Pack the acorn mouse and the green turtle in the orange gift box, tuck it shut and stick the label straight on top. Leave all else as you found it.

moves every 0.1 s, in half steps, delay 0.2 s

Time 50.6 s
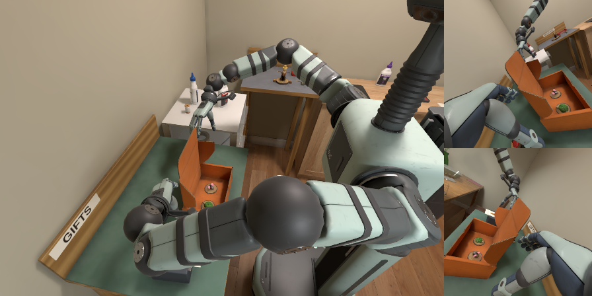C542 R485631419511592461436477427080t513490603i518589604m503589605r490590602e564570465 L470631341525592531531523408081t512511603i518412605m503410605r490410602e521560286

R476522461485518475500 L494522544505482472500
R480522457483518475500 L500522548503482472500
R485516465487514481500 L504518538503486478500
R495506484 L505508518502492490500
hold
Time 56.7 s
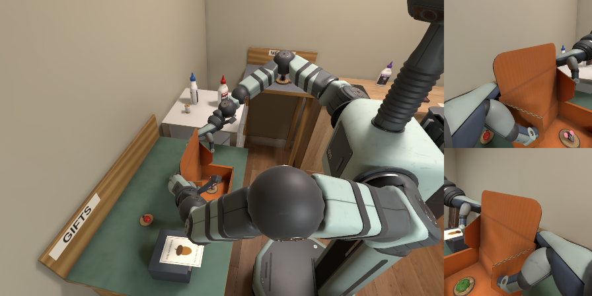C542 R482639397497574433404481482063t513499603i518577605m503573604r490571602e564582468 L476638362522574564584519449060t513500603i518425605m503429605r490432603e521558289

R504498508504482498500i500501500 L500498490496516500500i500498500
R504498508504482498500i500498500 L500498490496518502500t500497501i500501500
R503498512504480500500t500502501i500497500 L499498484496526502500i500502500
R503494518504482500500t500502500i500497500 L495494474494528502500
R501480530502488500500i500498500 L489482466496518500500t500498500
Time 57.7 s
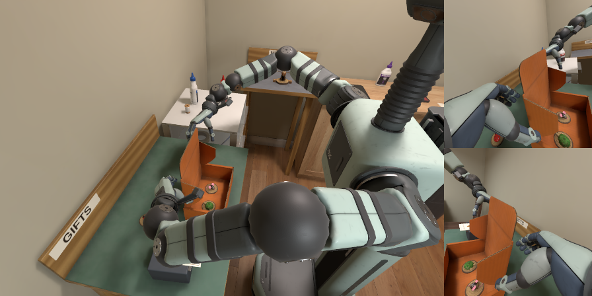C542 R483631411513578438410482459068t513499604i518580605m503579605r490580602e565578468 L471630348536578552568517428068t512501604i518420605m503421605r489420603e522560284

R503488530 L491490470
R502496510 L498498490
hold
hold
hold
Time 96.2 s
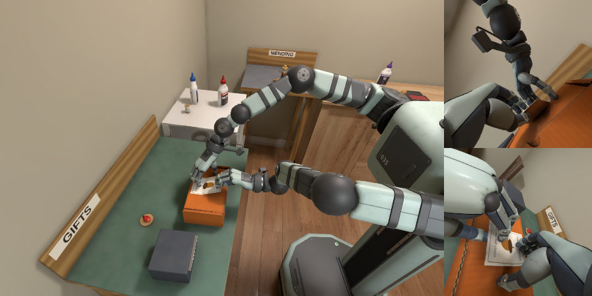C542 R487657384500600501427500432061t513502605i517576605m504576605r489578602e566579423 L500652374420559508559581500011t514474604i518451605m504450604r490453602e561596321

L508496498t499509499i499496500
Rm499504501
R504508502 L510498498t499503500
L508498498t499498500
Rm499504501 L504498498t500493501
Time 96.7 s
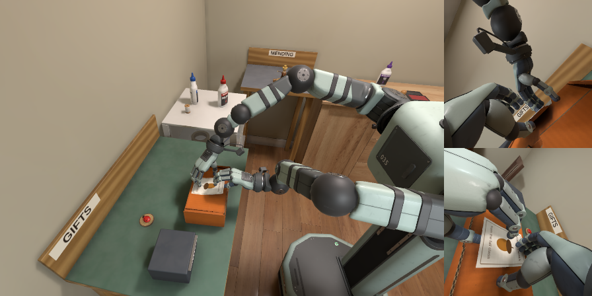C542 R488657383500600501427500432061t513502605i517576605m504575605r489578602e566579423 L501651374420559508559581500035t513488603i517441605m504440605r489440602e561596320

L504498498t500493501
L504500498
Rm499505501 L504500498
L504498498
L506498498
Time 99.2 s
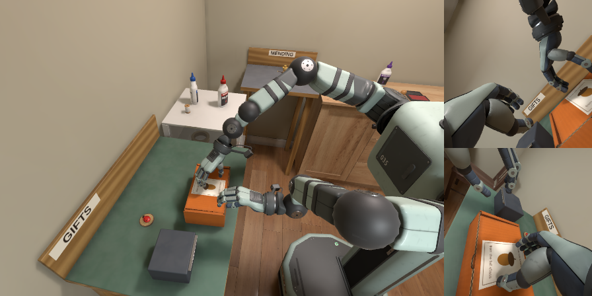C542 R493652377498600498422497437063t513502605i517576605m503579605r489578602e568573426 L504641345423563509562578494028t513481605i517441605m504440605r489440602e560580297

R502524500m500499500 L495494482
hold
hold
hold
hold
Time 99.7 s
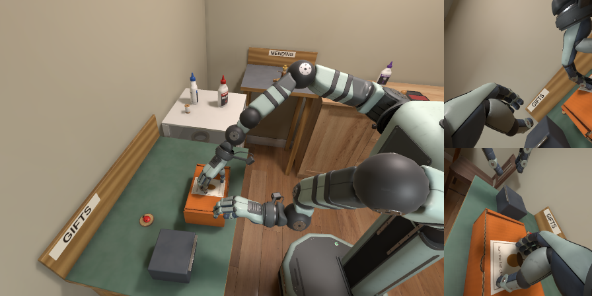C542 R494657376497600498421496438062t513502604i517576605m503577605r489578602e567576426 L502639336424564509564576492028t513481605i517441605m504440605r489440602e564565302

hold
hold
L504500500
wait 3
R502476500t500497500i500503500m501504501r500503500 Lt500503500i500496500m500496500r500496500
R504446504t500496500i500504500m501506501 Lt500507500i500493500m500493500r500493500
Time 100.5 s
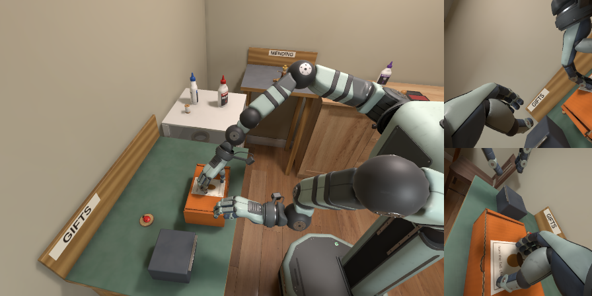C542 R494657376497600498421496438062t513502604i517576605m503577605r489578602e567576426 L502639336424564509564576493028t513481605i517441605m504440605r489440602e564565302

R511428524m500504500r500503500 Lt500510500i500490500m500490500r500490500
R522434547m500501499
R529448567
R533464581
R534472586
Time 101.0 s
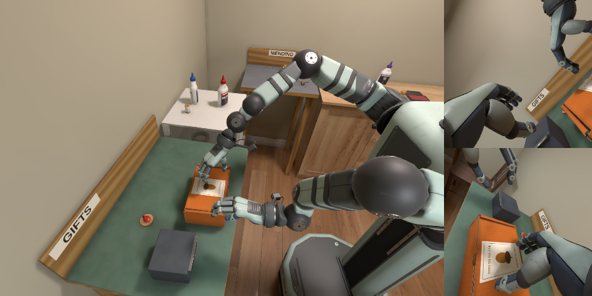C542 R496645381497600498421497438070t512498604i517580605m504581605r489581602e572567431 L502639336424564509564576493046t512490605i517431605m504431605r489430602e564565301

R532472583e543490560
R531474573
R527478559
R517488533
R506496510
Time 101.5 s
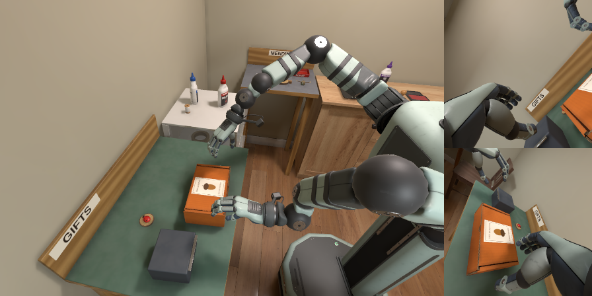C542 R504637403497600497421496438070t512498604i517580605m504581605r489581602e583562447 L502639336424564509564576492049t512492605i517430605m504430605r489429602e564565302

hold
hold
hold
L504498500
hold
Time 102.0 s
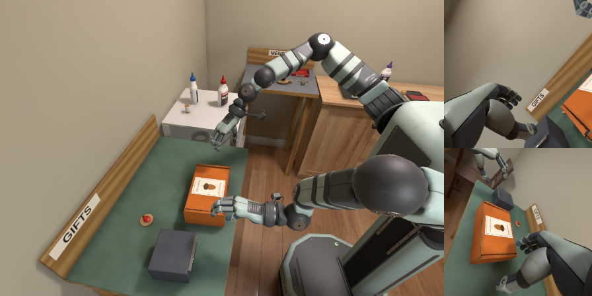C542 R505636407497600498421497438070t513498604i517580605m504581605r489581602e586561450 L502639336424565509564576492049t512492605i517430605m504430605r489429602e564565302

L504498498
L504498498
hold
hold
hold
hold
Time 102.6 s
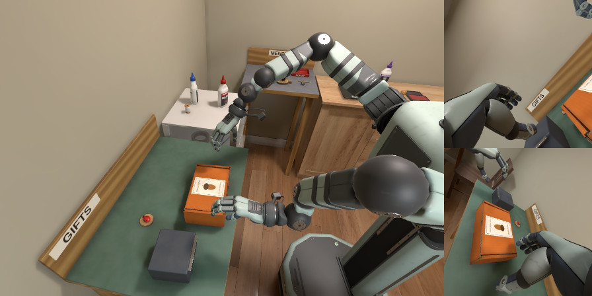C542 R505636407497600498421497438070t513498604i517580605m504581605r489581602e586561450 L502639336424564509564576492049t512492605i517430605m504430605r489429602e564565301

hold
hold
hold
hold
hold
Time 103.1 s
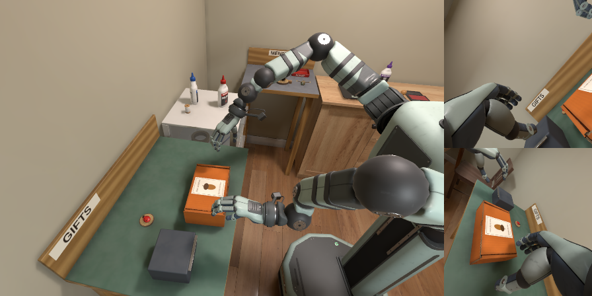C542 R505636407497600498421497438070t513498604i517580605m504581605r489581602e586561450 L502639336424564509564576492049t512492605i517430605m504430605r489429602e564565301

hold
hold
hold
hold
hold
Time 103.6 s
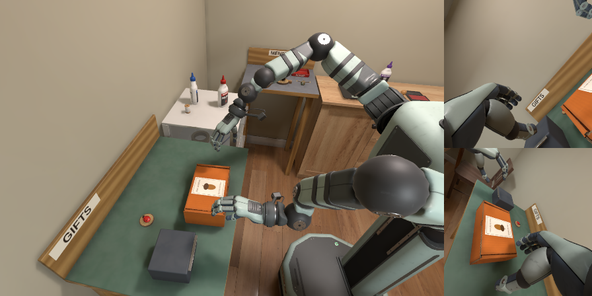C542 R505636407497600498421497438070t512498604i517580605m504581605r489581602e586561450 L502639336424564509564576492049t512492605i517430605m504430605r489429602e564565301

done
